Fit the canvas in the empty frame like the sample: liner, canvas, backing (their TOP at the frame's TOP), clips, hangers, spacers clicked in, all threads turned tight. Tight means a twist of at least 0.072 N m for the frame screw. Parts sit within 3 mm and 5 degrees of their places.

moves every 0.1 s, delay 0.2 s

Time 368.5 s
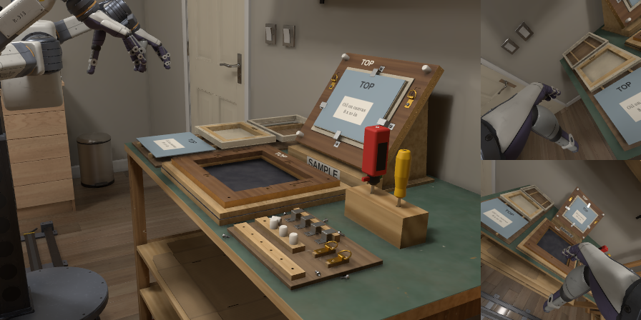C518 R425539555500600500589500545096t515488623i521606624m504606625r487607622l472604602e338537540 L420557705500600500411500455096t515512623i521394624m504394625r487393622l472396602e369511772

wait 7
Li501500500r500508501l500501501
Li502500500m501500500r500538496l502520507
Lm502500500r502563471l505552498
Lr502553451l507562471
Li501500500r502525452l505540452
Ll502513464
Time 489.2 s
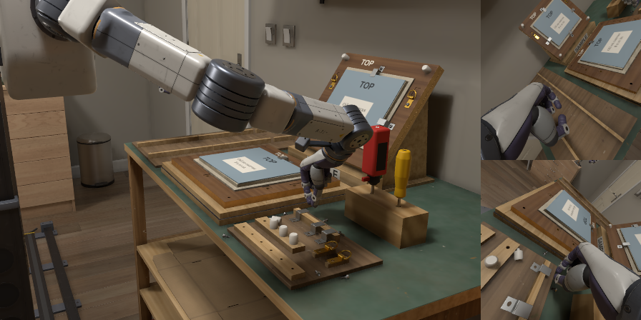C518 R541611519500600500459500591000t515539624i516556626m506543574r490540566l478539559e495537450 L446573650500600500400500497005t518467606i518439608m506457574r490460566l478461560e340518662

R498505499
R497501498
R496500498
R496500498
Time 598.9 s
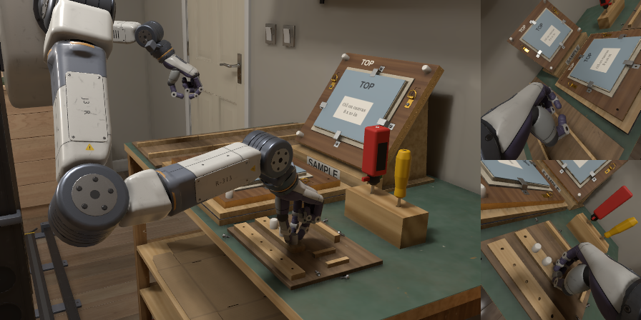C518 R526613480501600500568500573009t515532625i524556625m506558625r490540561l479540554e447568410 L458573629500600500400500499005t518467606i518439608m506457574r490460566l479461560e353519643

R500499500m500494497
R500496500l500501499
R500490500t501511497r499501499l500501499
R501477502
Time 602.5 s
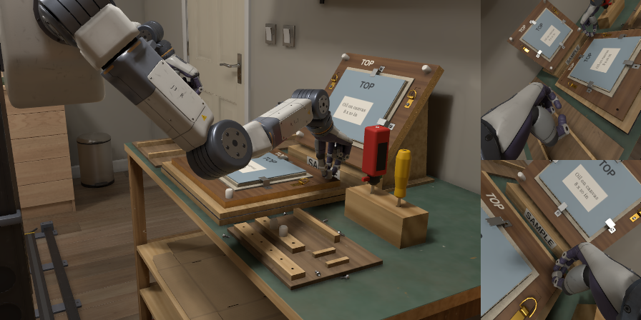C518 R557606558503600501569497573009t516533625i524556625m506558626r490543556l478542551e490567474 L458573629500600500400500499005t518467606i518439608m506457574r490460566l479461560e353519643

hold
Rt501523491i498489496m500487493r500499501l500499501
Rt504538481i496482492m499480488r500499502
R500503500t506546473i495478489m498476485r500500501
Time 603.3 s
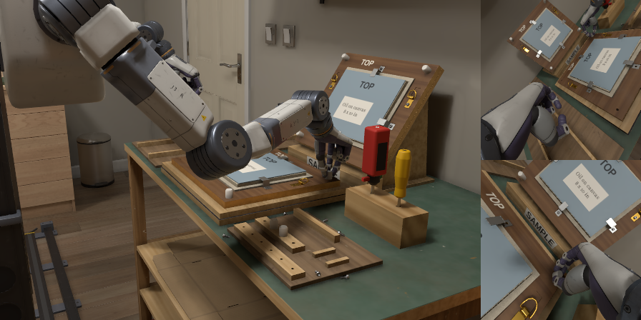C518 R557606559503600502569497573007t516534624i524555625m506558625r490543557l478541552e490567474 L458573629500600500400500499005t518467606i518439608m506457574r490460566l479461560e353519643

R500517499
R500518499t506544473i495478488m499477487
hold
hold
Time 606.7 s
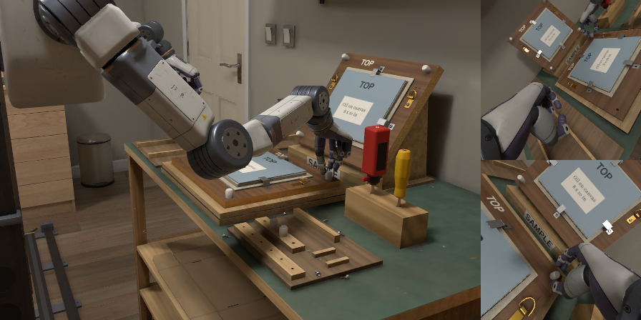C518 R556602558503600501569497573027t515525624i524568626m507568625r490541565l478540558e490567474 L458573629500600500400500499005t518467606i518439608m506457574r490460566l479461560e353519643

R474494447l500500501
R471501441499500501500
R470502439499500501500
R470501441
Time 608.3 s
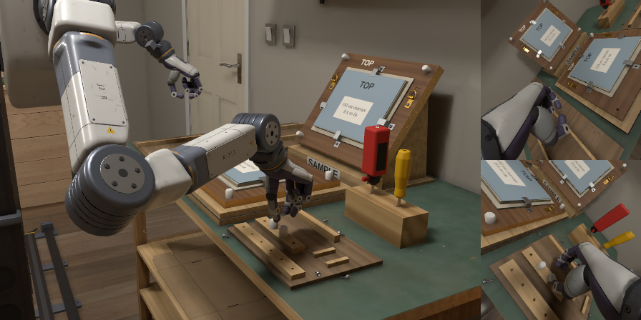C518 R522606489500600500569499572027t515525624i524568626m507568625r490540566l479540560e457561405 L458573629500600500400500499005t518467606i518439608m506457574r490460566l479461560e353519643

R500500501
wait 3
R500507500500499500500
R501513500
R501517500
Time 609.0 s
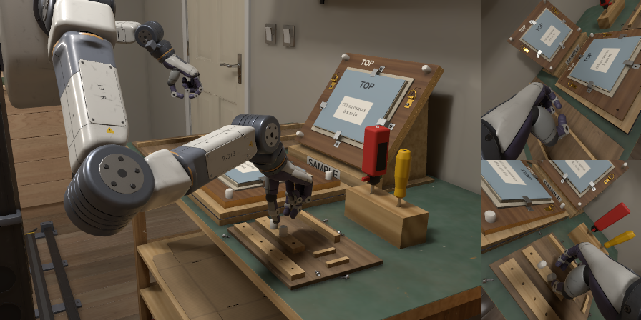C518 R522606489500600500569500572027t515525624i524568626m507568625r490540566l479540560e456561405 L458573629500600500400500499005t518467606i518439608m506457574r490460566l479461560e353519643

R501515500
R500509500
hold
hold
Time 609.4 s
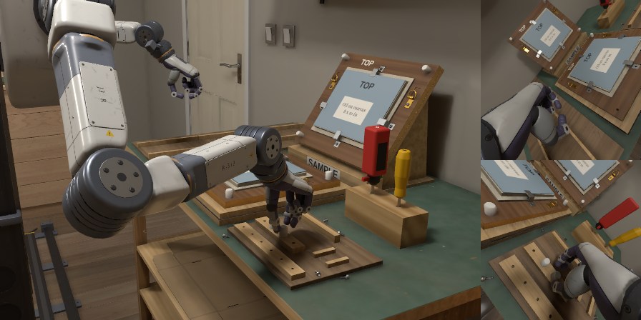C518 R522612489500600500568500573027t515525624i524568626m507568625r490540566l479540560e455562406 L458573629500600500400500499005t518467606i518439608m506457574r490460566l479461560e353519643

Rt500504501i500494500m500495500
hold
Rt500505500i500493500m500494500
Rt500506500i500493500m500494500
Rt500506500i500493500m500494500
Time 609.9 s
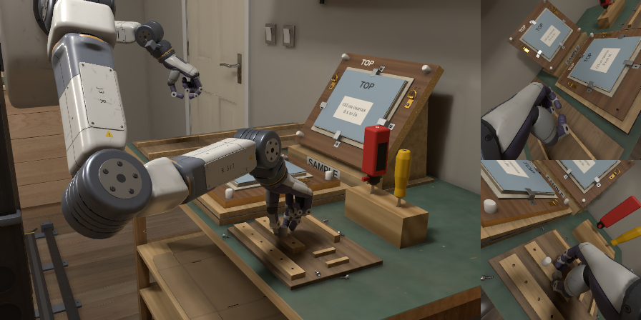C518 R522613489500600500568500573021t515528625i524564626m507565626r490540566l479540560e455562406 L458573629500600500400500499005t518467606i518439608m506457574r490460566l479461560e353519643

Rt500506500i500493500m500494500
R500501500t500504499i500497499m500498499
R500501500t501508497i499496498m499497498r500500499l500500499
Rt501513495i499495497m499495497r500500497l500500497
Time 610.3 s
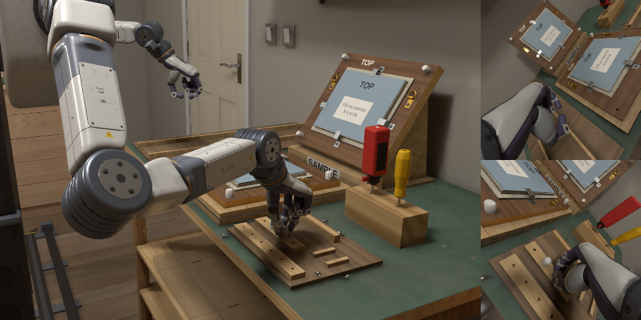C518 R522612489500600500568499573011t515531626i524557627m507559626r490540566l479540560e455562406 L458573629500600500400500499005t518467606i518439608m506457574r490460566l479461560e353519643

Rt501514495l501500497
Ri499494498r500500497
Ri498494498r500500497l501501498
Rt501512497m500494497l500500498
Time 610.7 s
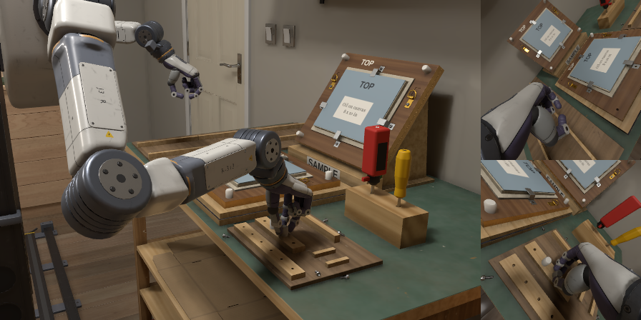C518 R522613489500600500568500573009t515533624i524557626m506559625r490540564l479540557e455562406 L458573629500600500400500499005t518467606i518439608m506457574r490460566l479461560e353519643

Rr500500497l500500498
Rr500500497l500500498
hold
Rr500501498l500501498
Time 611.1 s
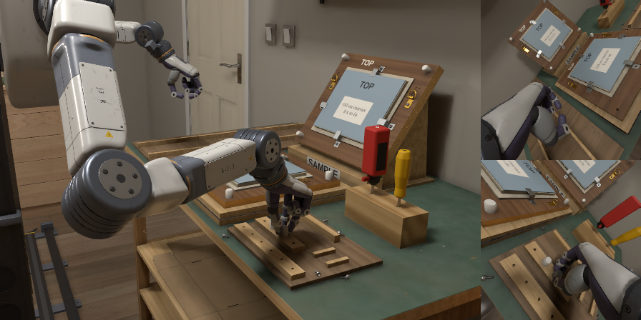C518 R522613489500600500568500573009t515533624i524557626m506559625r490540560l479540555e455562406 L458573629500600500400500499005t518467606i518439608m506457574r490460566l479461560e353519643

hold
hold
R500496500r499501499l500501499
R500490500
R499478502
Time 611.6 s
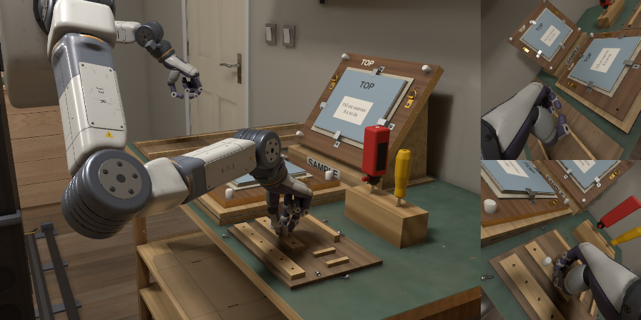C518 R522613489500600500568500573009t515533625i524557626m506559625r491541558l479541552e455562406 L458573629500600500400500499005t518467606i518439608m506457574r490460566l479461560e353519643

R497468505r500501499l500500499
R493465512
R488469521
R479481535
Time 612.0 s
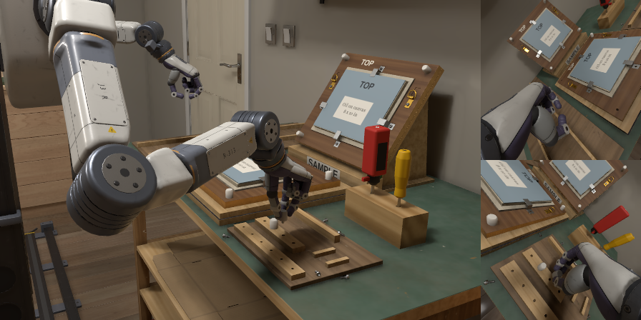C518 R521602490501600500568499573009t515533625i524557626m506559625r490542556l478542551e457560405 L458573629500600500400500499005t518467606i518439608m506457574r490460566l479461560e353519643

R472493547
R468499554
R467500555
R466500555
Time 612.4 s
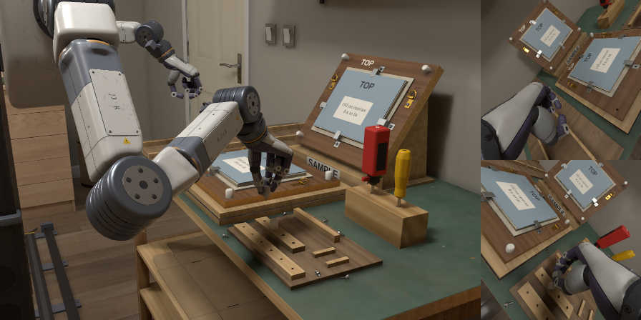C518 R512596506500600500568499573009t515533625i524557626m506559625r490542556l478542551e461567413 L458573629500600500400500499005t518467606i518439608m506457574r490460566l479461560e353519643

R466500555
R467500555
R467500555
R466500555
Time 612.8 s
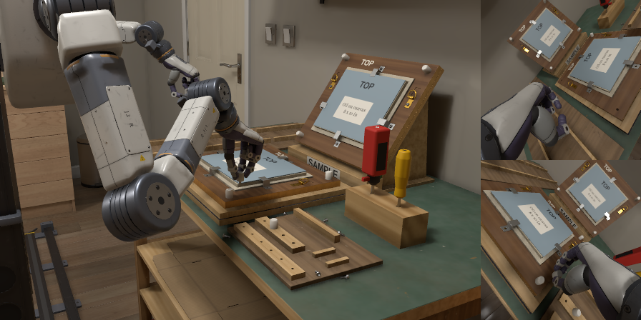C518 R497596529501600500568499573009t515533625i524557626m506559625r490542556l478542551e460579435 L458573629500600500400500499005t518467606i518439608m506457574r490460566l479461560e353519643

R466500554e497507552
R467500554e503502549
R468500554e499500550
R468501553e490499550
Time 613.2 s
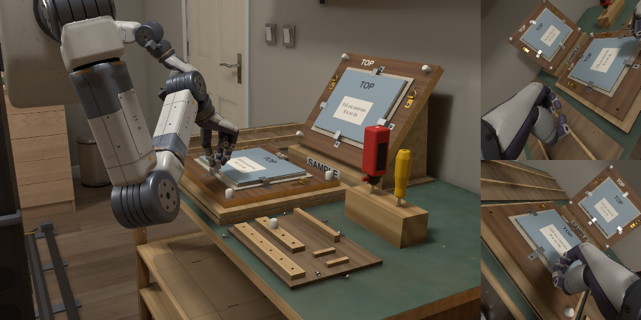C518 R483596552501600500568500573009t515533625i524557626m506559625r490542556l478542551e458585458 L458573629500600500400500499005t518467606i518439608m506457574r490460566l479461560e353519643

R469501551e488497547
R474501542e500494537
R481502531e513491526
R488503519e515491516
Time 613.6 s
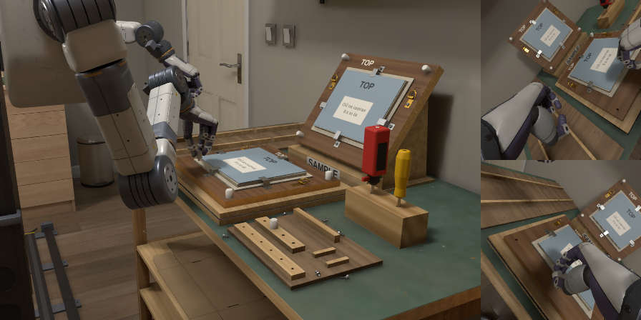C518 R470596574500600500568500573009t515533625i524557626m506559625r490542556l478542551e455585479 L458573629500600500400500499005t518467606i518439608m506457574r490460566l479461560e353519643

R493503511e510494509
hold
R499500501
hold
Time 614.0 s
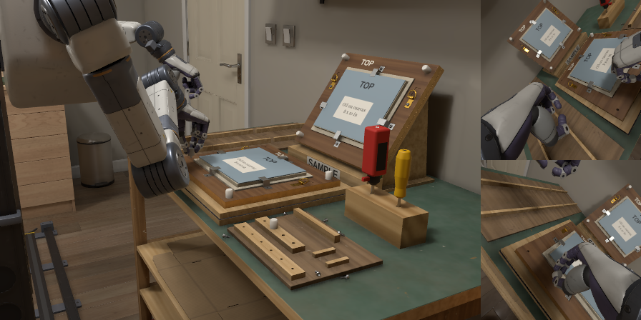C518 R465597581501600500568500573009t515533625i524557626m506559625r490542556l478542551e460581487 L458573629500600500400500499005t518467606i518439608m506457574r490460566l479461560e353519643

R500500500
B500501500
B500510500
B500525500
B500540500
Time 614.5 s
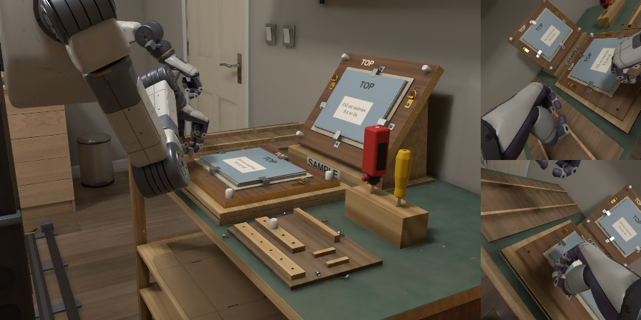C518 R465597582500600500568500573009t515533625i524557626m506559625r490542556l478542551e460581488 L458573629500600500400500499005t518467606i518439608m506457574r490460566l479461560e353519643

B500547501
B500544501
B500533500
B500516500
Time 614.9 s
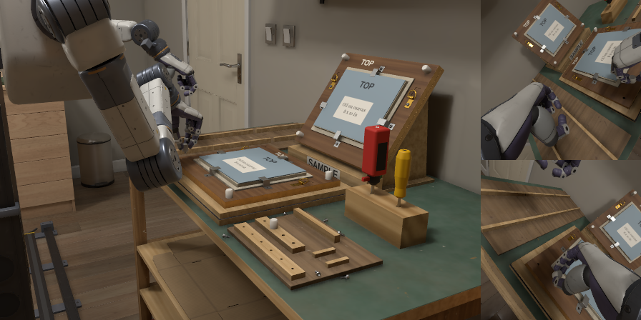C518 R459597594500600501568499573009t515533625i524557626m506559625r490542556l478542551e454581500 L452573641500600500400500499005t518467606i518439608m506457574r490460566l479461560e347519656

hold
hold
hold
hold
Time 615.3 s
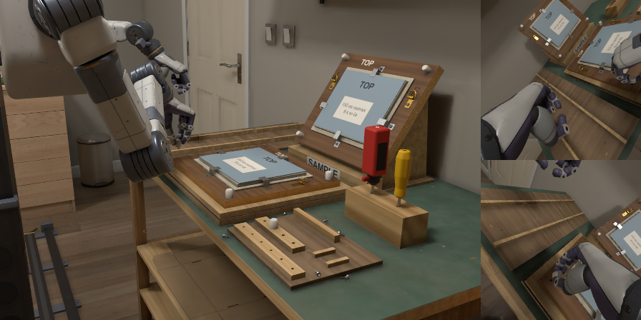C518 R454597603501600500568500573009t515533625i524557626m506559625r490542556l478542551e450581509 L447573650500600499400500499005t518467606i518439608m506457574r490460566l479461560e342519664

hold
hold
hold
hold
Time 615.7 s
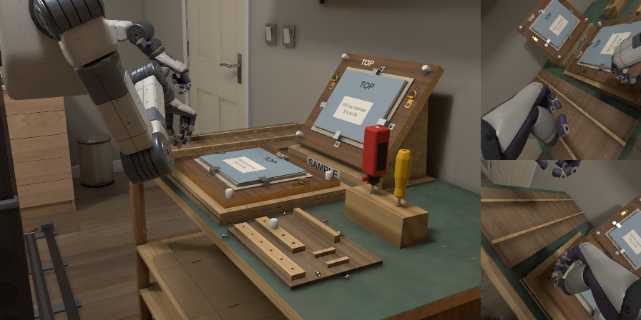C518 R455597602500600500568500573009t515533625i524557626m506559625r490542556l478542551e450581508 L448573650500600500400500499005t518467606i518439608m506457574r490460566l479461560e343519663

hold
hold
R500506501e503499498
R501511500e507499496
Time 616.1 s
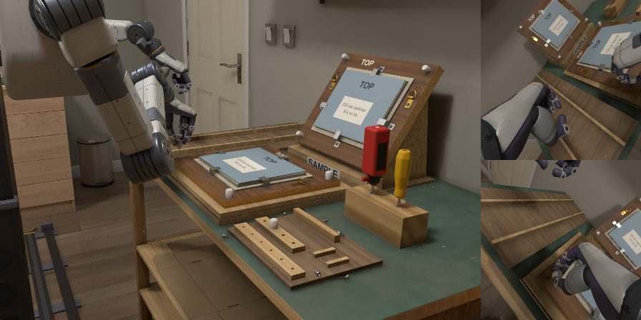C518 R455597602500600500568499573009t515533625i524557626m506559625r490542556l478542551e450581508 L448573649500600500400500499005t518467606i518439608m506457574r490460566l479461560e343519663

R502512499500501500500e509498496
R502509499e508498497
Re505498499
hold
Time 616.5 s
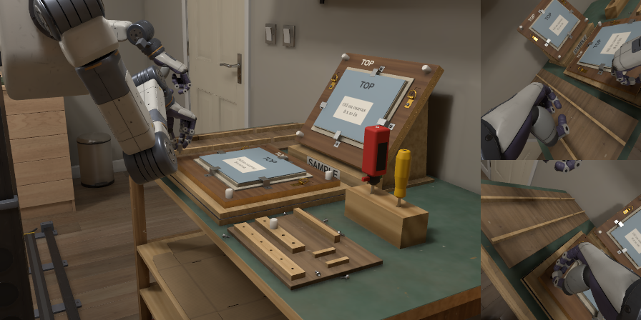C518 R455601602500600500569500573009t515533625i524557626m506559625r490542556l478542551e452581507 L448573649500600500400500499005t518467606i518439608m506457574r490460566l479461560e343519663

R499500500
hold
hold
hold
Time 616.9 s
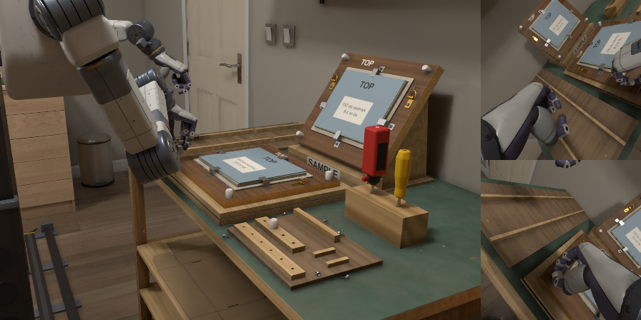C518 R455602602500600500569500572009t515533625i524557626m506559625r490542556l478542551e453581506 L448573650500600500400500499005t518467606i518439608m506457574r490460566l479461560e343519663

R500502500500500499500
R499504499501500497500
R499505499502500496500
R499505499502500496500
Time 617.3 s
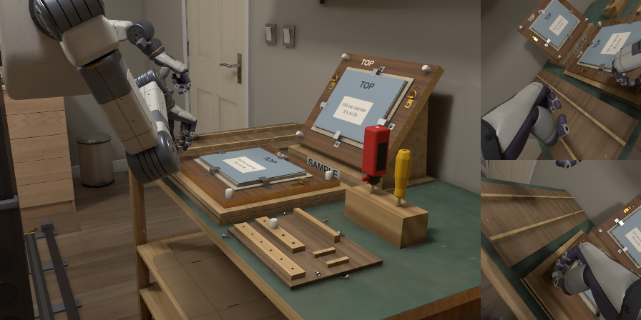C518 R455602602501600500569499573009t515533625i524557626m506559625r490542556l478542551e453581506 L448573649500600500400500499005t518467606i518439608m506457574r490460566l479461560e343519663

R499504499
R499503499501500498500
R500502500
R500503500
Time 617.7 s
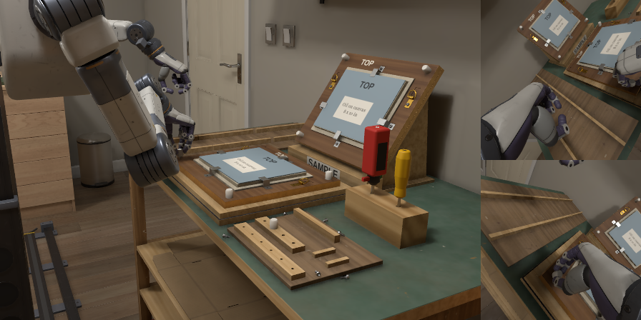C518 R455604602506600503569494572009t515533625i524557626m506559625r490542556l478542551e453581504 L448573649500600500400500499005t518467606i518439608m506457574r490460566l479461560e343519663

R500504500
R500504500
hold
R500501500
